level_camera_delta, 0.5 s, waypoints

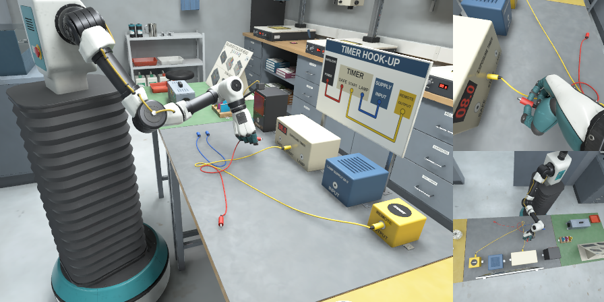R 118 513 1070, 38 86 33, 9 32 -94, 2, tips 18 34 106, 18 57 108, 7 45 63, -10 43 56, -22 42 50. Base. Camera 567, 1 46 89, 100 -1 0

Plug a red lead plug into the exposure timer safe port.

R536522536518472506498t503517491i504482487m500499500r500500500l501499500 B500500500
